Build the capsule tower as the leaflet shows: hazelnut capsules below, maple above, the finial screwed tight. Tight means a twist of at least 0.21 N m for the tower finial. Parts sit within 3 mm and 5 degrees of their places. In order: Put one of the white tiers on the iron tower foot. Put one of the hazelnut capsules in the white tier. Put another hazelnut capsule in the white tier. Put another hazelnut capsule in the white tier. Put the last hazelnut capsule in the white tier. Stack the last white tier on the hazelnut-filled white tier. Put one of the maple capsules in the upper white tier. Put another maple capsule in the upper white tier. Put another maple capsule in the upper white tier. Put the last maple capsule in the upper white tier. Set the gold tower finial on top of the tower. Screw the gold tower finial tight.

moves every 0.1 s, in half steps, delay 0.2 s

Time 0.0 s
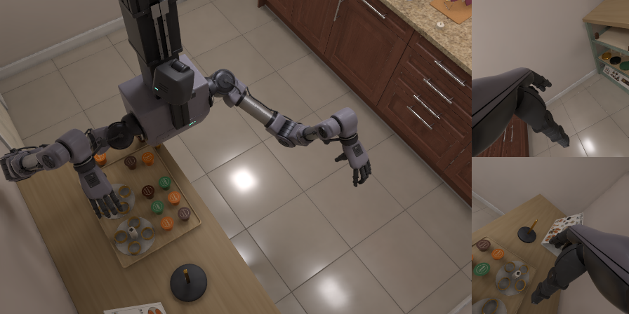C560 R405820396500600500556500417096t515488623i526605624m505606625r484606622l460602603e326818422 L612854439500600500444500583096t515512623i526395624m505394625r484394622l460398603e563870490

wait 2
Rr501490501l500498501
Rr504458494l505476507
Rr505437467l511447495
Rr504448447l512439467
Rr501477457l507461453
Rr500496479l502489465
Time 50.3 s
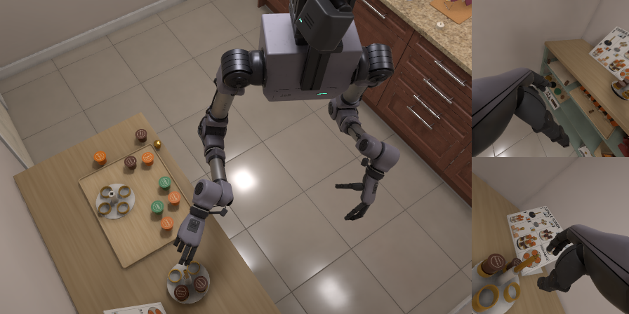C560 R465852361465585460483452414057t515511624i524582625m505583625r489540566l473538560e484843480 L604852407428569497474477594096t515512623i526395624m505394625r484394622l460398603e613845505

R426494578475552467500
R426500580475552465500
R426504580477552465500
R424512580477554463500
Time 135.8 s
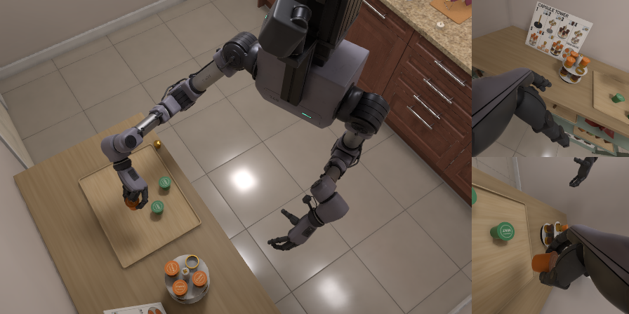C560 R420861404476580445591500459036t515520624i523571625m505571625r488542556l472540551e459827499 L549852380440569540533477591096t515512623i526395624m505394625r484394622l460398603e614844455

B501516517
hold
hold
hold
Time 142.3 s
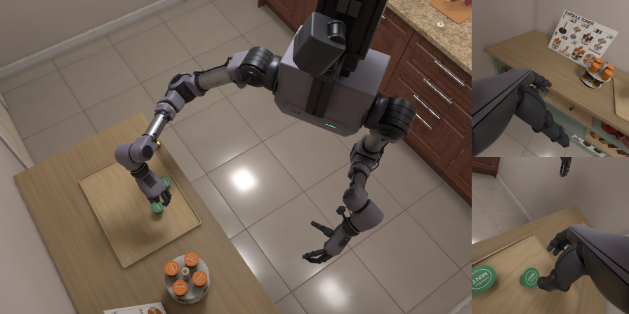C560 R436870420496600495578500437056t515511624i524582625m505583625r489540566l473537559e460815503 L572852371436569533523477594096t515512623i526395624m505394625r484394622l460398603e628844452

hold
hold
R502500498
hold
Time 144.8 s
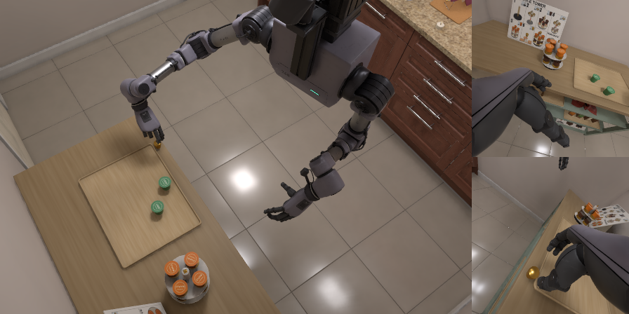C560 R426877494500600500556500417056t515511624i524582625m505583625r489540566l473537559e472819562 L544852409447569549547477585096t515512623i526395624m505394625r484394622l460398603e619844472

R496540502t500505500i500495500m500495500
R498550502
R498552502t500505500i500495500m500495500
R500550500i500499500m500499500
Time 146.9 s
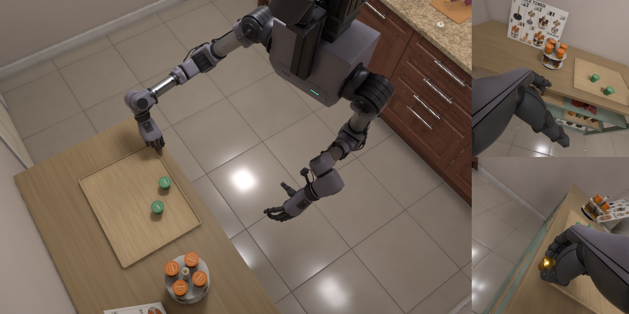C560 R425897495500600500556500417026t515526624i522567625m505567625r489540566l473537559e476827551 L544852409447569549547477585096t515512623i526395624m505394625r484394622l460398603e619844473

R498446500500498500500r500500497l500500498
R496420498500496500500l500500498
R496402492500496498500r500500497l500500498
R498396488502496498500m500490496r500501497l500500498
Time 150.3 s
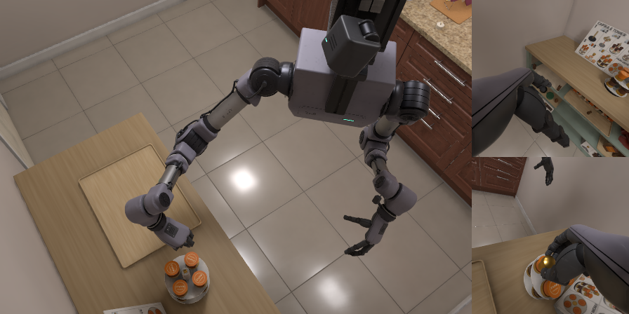C560 R463847369500600501593500464024t515528624i522567625m505567626r488543556l472540551e470816446 L605852376430569516499477597096t515512623i526395624m505394625r484394622l460398603e639844469

hold
hold
hold
R503500478
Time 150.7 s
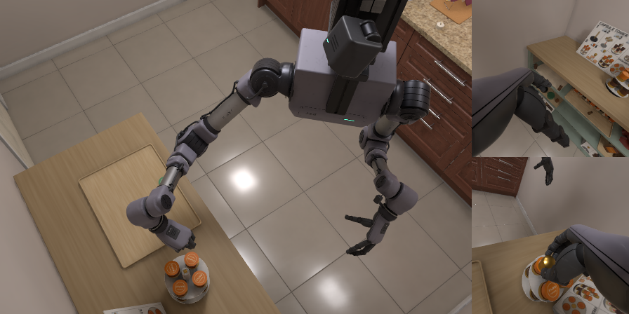C560 R464847368500600500593500464024t515528624i522567625m505567626r488543556l472540551e470816445 L606852376430569515498477597096t515512623i526395624m505394625r484394622l460398603e639844469

R505500454
R510502432
R508506424
R510514430500502502500
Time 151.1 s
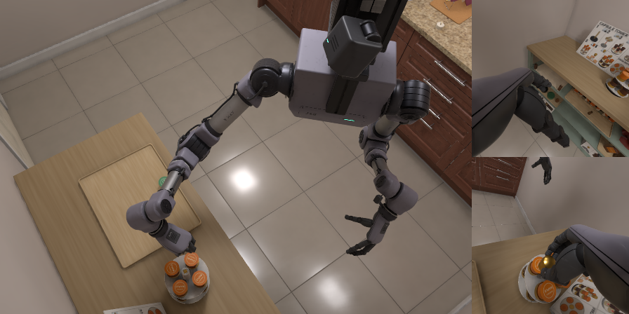C560 R464847363500600500593500464024t515528624i522567625m505567626r488543556l472540551e473817439 L606852376430569515498477597096t515512623i526395624m505394625r484394622l460398603e639844469

R508520444
R505522468
R500516488
R498514500
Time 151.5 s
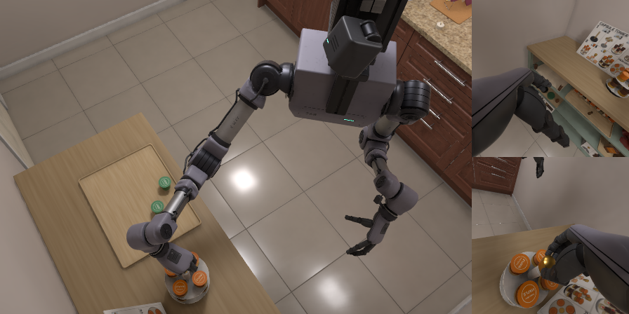C560 R466850349500600501593500463024t515528624i522567625m505567626r488543556l472540551e482812422 L606852376430569515498477597096t515512623i526395624m505394625r484394622l460398603e639844469

R500512500498500500500
R500512500
R500510500
R500508500
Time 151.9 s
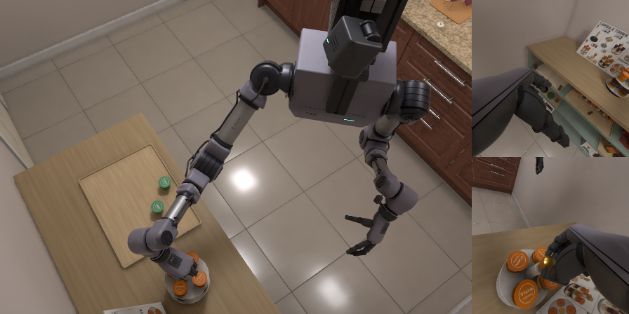C560 R466853347500600500593500463024t515528624i522567625m505567626r488543556l472540551e483812421 L606852376430569515498477597096t515512623i526395624m505394625r484394622l460398603e639844469

R500508500
hold
hold
R500502500500524500500t501517495i499490497m500490496
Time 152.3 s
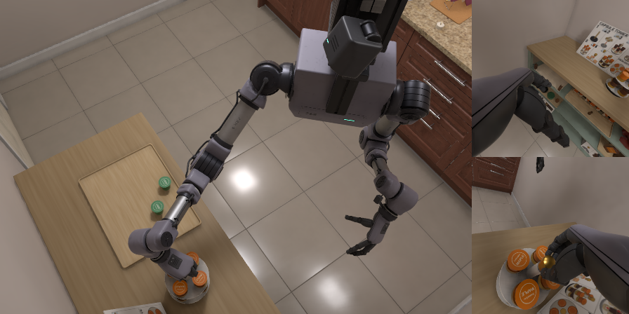C560 R466855348500600500593500463024t515528624i522567625m505567625r488543556l472540551e484813421 L606852376430569515498477597096t515512623i526395624m505394625r484394622l460398603e639844469

R500502500500552500500t501518494
R500502500500582502500t501519494
R500502500500604500500
R500502500498614500500
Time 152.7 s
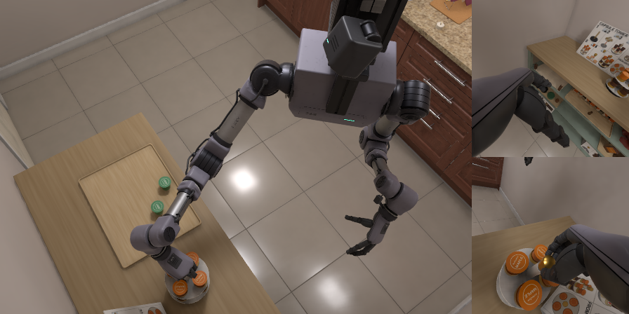C560 R466855348500600500585500447024t515528624i522567625m505567625r488543556l472540551e483817427 L606852376430569515498477597096t515512623i526395624m505394625r484394622l460398603e639844469

R500502500498614500500
R500502500498618500500
R500502500500616500500
R500502500500616502500
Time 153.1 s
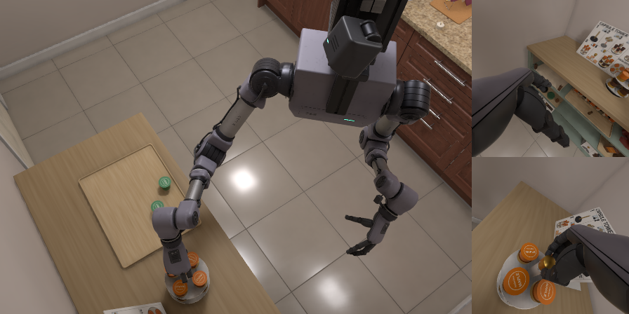C560 R466855348500600500520500402024t515528624i522566625m505566625r488543556l472540551e487829443 L606852376430569515498477597096t515512623i526395624m505394625r484394622l460398603e639844469

R500502500500614502500
R500502500500616502500
R500502500502618502500
R500502502502614502500
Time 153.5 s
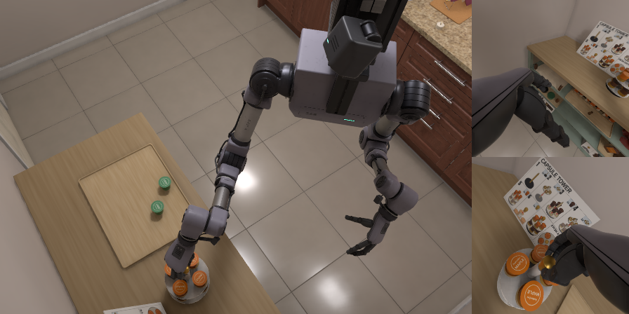C560 R466855347501600499439500421024t515528624i522566625m505567625r488543556l472540551e507836438 L606852376430569515498477597096t515512623i526395624m505394625r484394622l460398603e639844469

R500502502502616502500
R500502502502614502500
R500502502502610500500
R500502502502600500500
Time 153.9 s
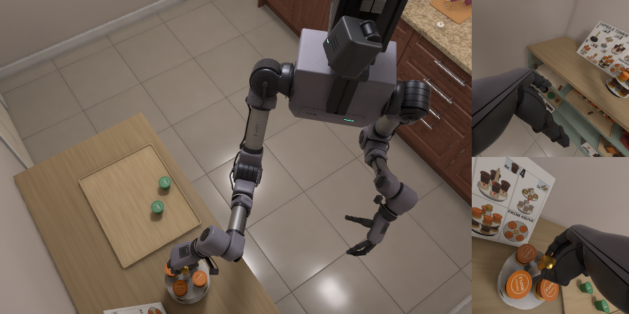C560 R466855347501600499400501496024t515528624i522566625m505567625r488543556l472540551e518830422 L606852376430569515498477597096t515512623i526395624m505394625r484394622l460398603e639844469

R500502502502580500500
R500502504502546500500
hold
hold
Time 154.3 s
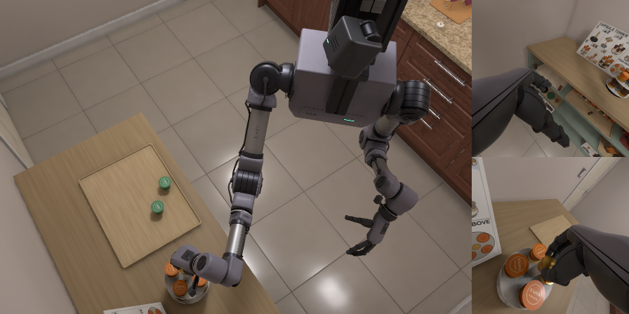C560 R466855347500600499423500564024t515528624i522566625m505566625r488543556l472540551e516816406 L606852376430569515498477597096t515512623i526395624m505394625r484394622l460398603e639844469

hold
R500500502500500500500
hold
hold
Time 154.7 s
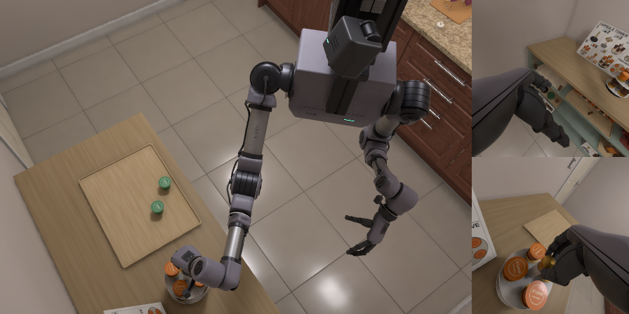C560 R466855347500600500427500569024t515527624i522566625m505566625r488543556l472540551e516814405 L606852376430569515498477597096t515512623i526395624m505394625r484394622l460398603e639844469

hold
R500502502500496500500t502517495i499492498m500492497
R500502502500490500500t501507498i500497499m500497499
R500502504500476500500t500499500i500501500m500501500
R500502502500458500500
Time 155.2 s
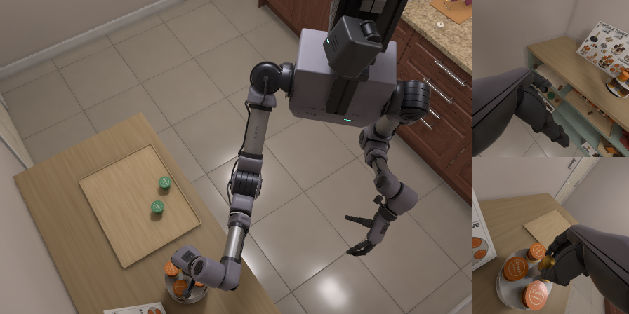C560 R466855347500600500427500568024t515527624i522566625m505566625r488543556l472540551e516813405 L606852376430569515498477597096t515512623i526395624m505394625r484394622l460398603e639844469

R500504500500428498500t499500500i500501500m500501500
R500502500500398498500t499500500i500501500m500501500
R500500502500386500500t499498500i500502500m500503500
R498500500498384502500t499497500i500503500m500504500
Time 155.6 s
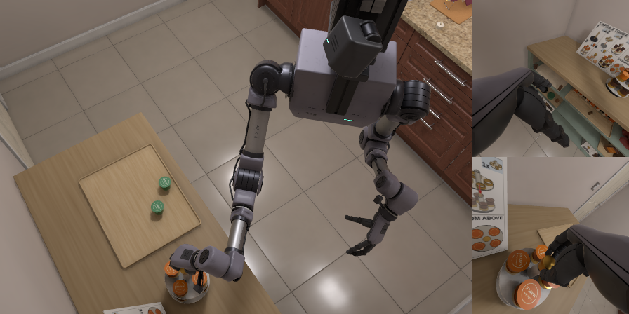C560 R466856347501600500405501532028t516525624i522568625m505568625r488543556l472540551e518822412 L606852376430569515498477597096t515512623i526395624m505394625r484394622l460398603e639844469

R498500500498382502500m500503500
R500498500498382500500i500501500m500501500r500499501l500499501
R500496500498382500500r500498505l500499504
R498496500498382500500r500499505l501498505
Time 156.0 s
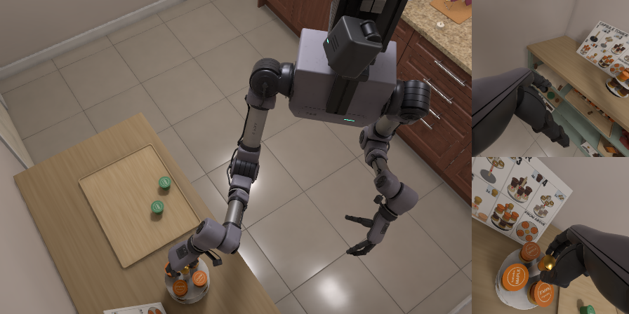C560 R466856347500600501414501449034t515522624i523571625m505571625r488543556l472540551e515834429 L606852376430569515498477597096t515512623i526395624m505394625r484394622l460398603e639845469

R500498500498384498500r500499505l500498505
R500496498498384498500r500499505l500499504
R500496500498382498500r500499504l500500503
R500496500498384496500r500499503
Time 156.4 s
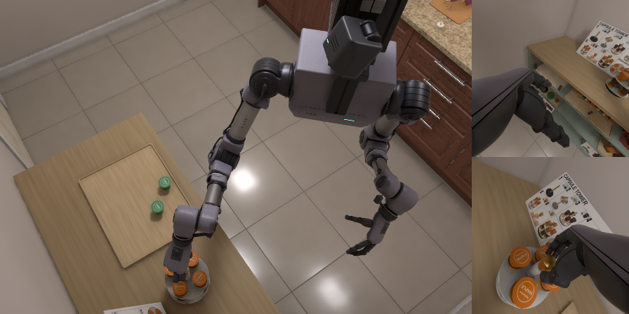C560 R466856347499600502485502401034t515522624i523571625m505571625r489541562l473537557e498835442 L606852376429569515498477597096t515512623i526395624m505394625r484394622l460398603e639844469

R498496498498382496500l500500501
R498494498498384496500
R500496498498386498500
R500498498500392498500
